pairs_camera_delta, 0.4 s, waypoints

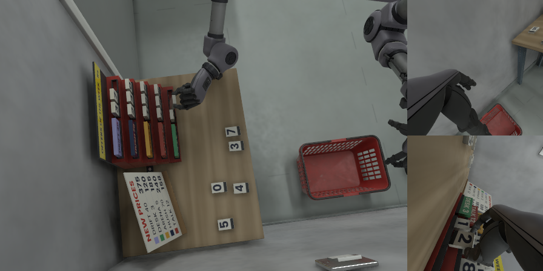R -94 -122 1081, -93 25 25, 11 88 -47, 19, tips 17 22 124, 22 66 125, 5 45 66, -12 41 58, -28 39 53. L 552 20 931, -6 4 100, 3 -100 4, 96, tips 15 12 123, 26 -105 124, 5 -106 125, -16 -106 122, -40 -102 103. Base. Camera 1101, 0 -22 -98

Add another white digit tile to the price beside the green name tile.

R: position x=-4 y=+6 z=+7 rotation rx=+5.6 ry=+3.3 rz=-1.2 grip=-15 thumb thumb_x=+1 thumb_y=+6 thumb_z=-1 index index_x=-1 index_y=-5 index_z=-1 middle middle_x=+0 middle_y=+0 middle_z=+0 ring ring_x=+0 ring_y=+0 ring_z=+0 little little_x=+0 little_y=+0 little_z=+0 | L: position x=+0 y=+0 z=+0
